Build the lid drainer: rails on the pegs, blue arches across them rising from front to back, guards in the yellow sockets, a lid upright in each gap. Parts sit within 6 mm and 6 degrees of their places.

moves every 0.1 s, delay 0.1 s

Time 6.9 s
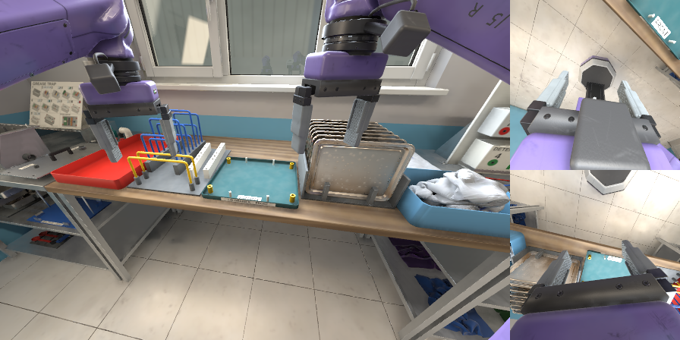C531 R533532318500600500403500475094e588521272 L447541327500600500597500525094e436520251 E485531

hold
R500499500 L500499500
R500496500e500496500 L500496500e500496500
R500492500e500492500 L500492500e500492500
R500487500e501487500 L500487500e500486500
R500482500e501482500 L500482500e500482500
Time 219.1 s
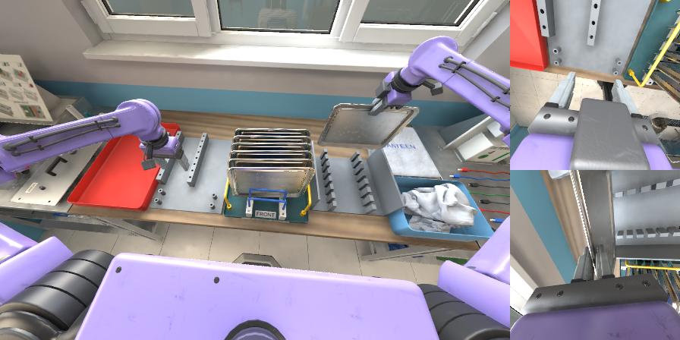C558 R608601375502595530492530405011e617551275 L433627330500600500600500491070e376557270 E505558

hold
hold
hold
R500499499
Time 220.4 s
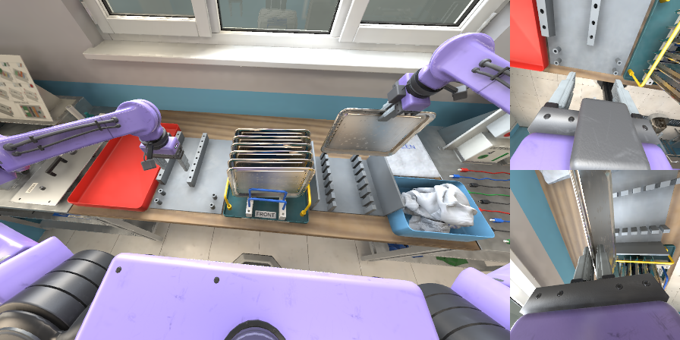C558 R604597350503595531491531405011e629553254 L433628330500600500600500491070e376557270 E505558

R488500426
R489500426
R488500427
R488500428
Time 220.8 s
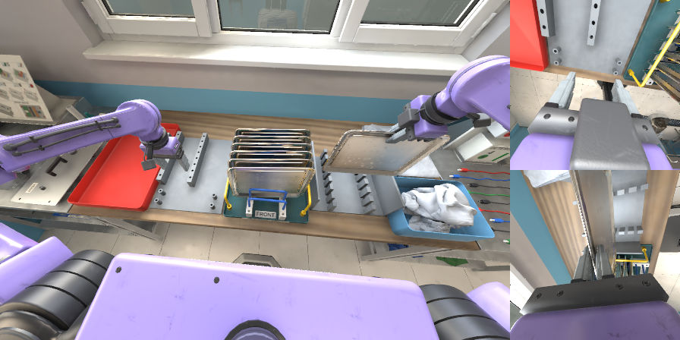C558 R601597330502595531491531405011e636565237 L433628330500600500600500491070e376557270 E505558

R482500437
R472500451
R458500469500500499500
R444500485
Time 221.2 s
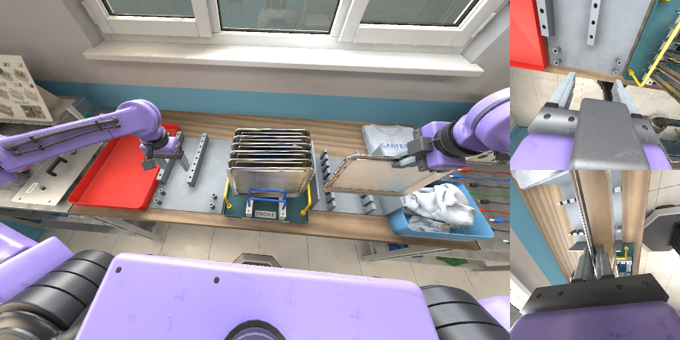C558 R593597310502595531491531405011e636575229 L433627330500600500600500491070e376557270 E505558

R433500497
R428500503
R425500505e483437551
R425500506
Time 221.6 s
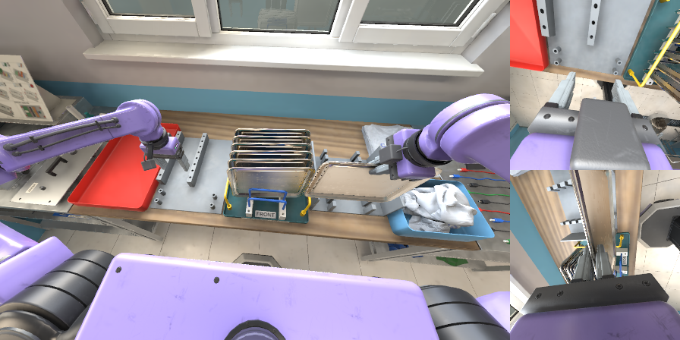C558 R575597309503595531491531405011e634558240 L433628330500600500600500491070e376557270 E505558

R424500506
R424500506
R424500506500499501500
R424501506e444456552
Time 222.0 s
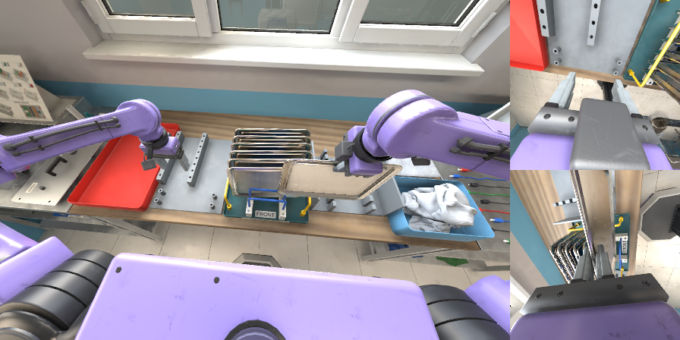C558 R551597311503595531491531405011e622539258 L433627330500600500600500491070e376557270 E505558

R425500506e440463549
R425500505e436470546
R431503505
R441508504
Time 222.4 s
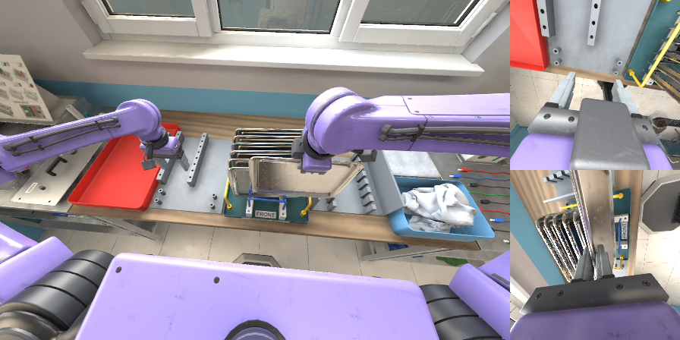C558 R528598313503595531492531405011e602528272 L433627330500600500600500491070e376557270 E505558

R457518504499499501500
R474530503
R487540502499498501500e485515522
R496545502499498501500e492519521
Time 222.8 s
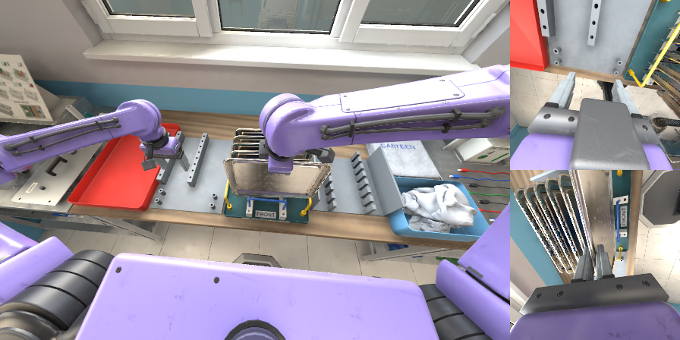C558 R515604315503595530492530405011e592528280 L433628330500600500600500491070e376557270 E505558

R499544502499497501500e495521520
R499540502498496500500e496519517
R499534502498495500500e497518515
R499528502e498516512
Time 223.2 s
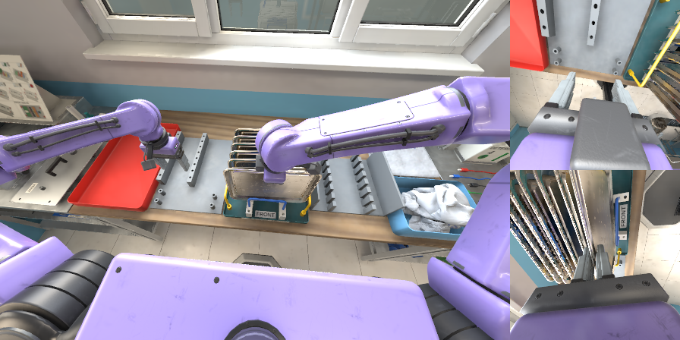C558 R514618315501596529495529404011e590534286 L433628330500600500600500491070e376557270 E505558

R500522501499497500500
R500516501
R500509500
R500504500
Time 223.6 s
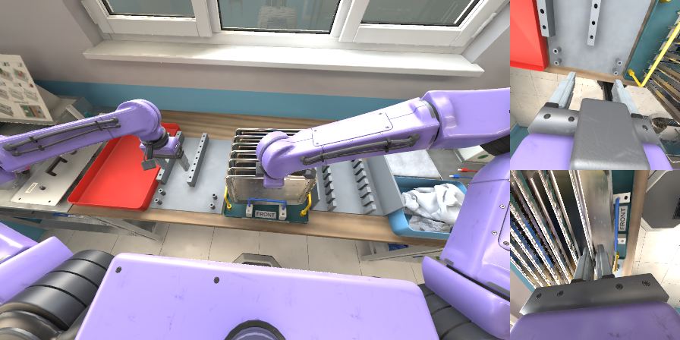C558 R514625316500596528498528404011e589537288 L433627330500600500600500491070e376557270 E505558

hold
hold
hold
R500502500500500500510
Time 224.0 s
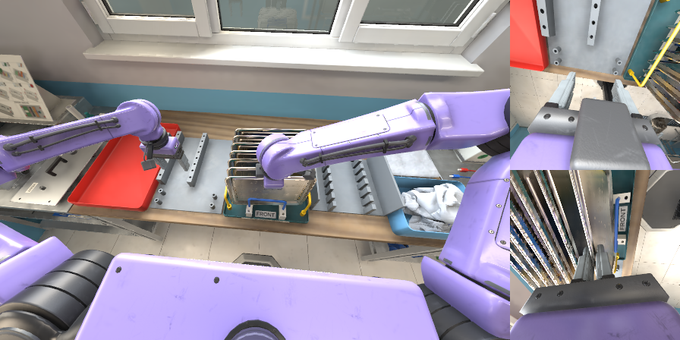C558 R514625316500596528498528404011e590538289 L433627330500600500600500491070e376557270 E505558

hold
hold
hold
R500493498
R500483495
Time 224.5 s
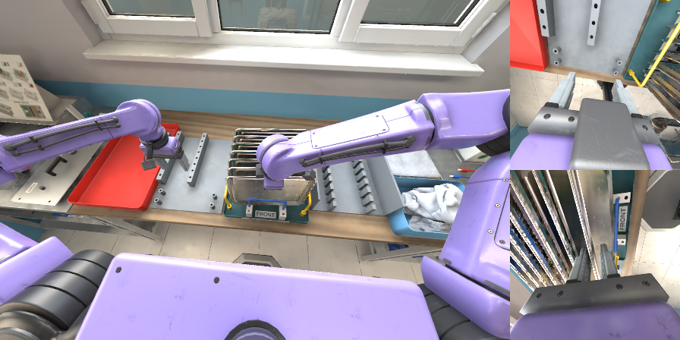C558 R514626316500596528498528404021e590538289 L433627330500600500600500491070e376557270 E505558

R502470492
R507461490e514483481
R518460492500499500540e525488477
R533468498500500500540e537497474
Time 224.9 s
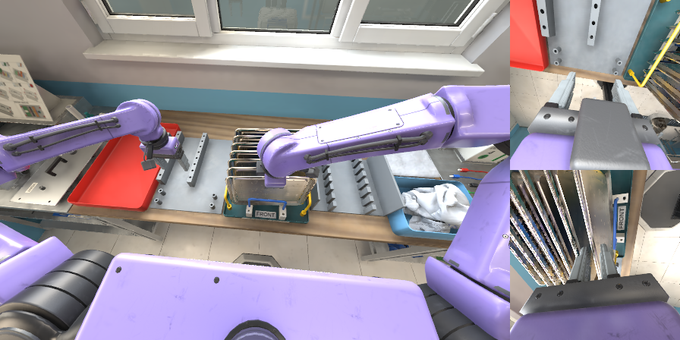C558 R515617314500596528499528404021e594533283 L433628330500600500600499491070e376557270 E505558

R548478506500500500540e548507470
R561486511e555517466
R568490515e557523462
R572493515499500499500e555528459
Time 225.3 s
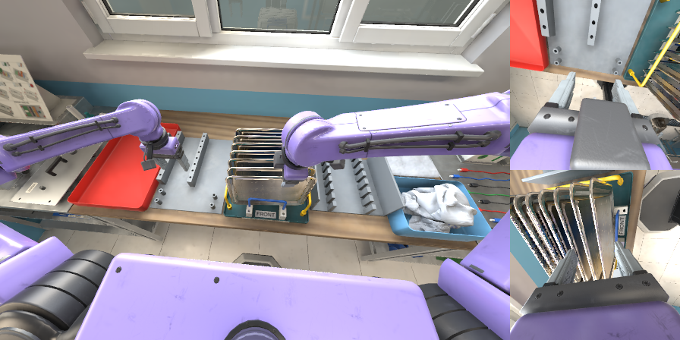C558 R530609315499596528499528404070e610536273 L433627330501600500600499491070e376557270 E505558

R572494515e550532457
R572494515
R572494516
R571494516
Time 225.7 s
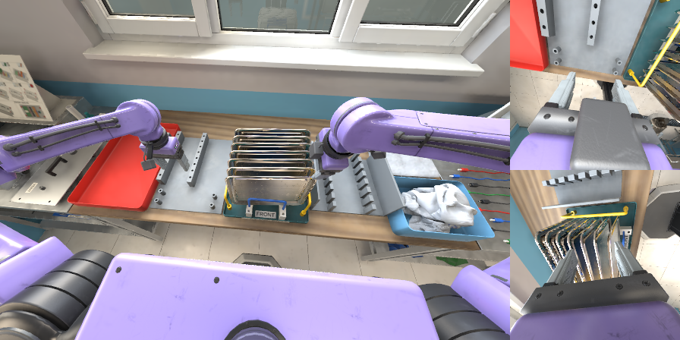C558 R552607320499596528499528404070e625547259 L433627330501600500600499491070e376557270 E505558

R564495514
R552495511
R536497507
R521498505
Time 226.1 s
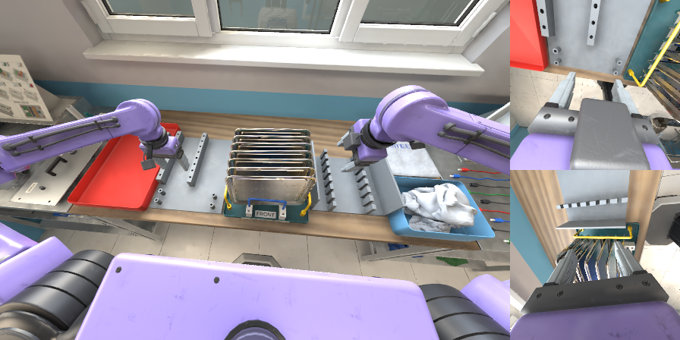C558 R571605324499596528499528404070e631554249 L433627330500600500600500491070e376557270 E505558

hold
R503500501
hold
hold
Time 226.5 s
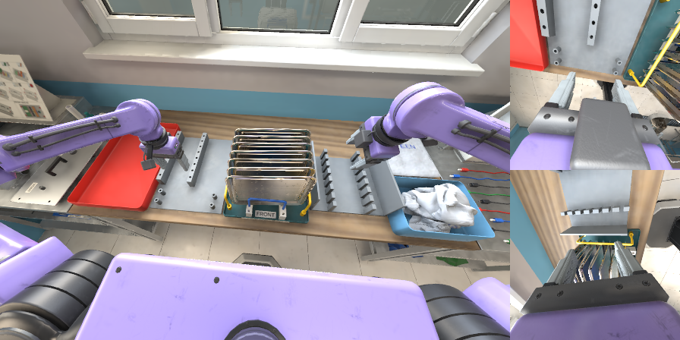C558 R575604325500596528499528404070e632555248 L433627330500600500600500491070e376557270 E505558

hold
hold
hold
hold
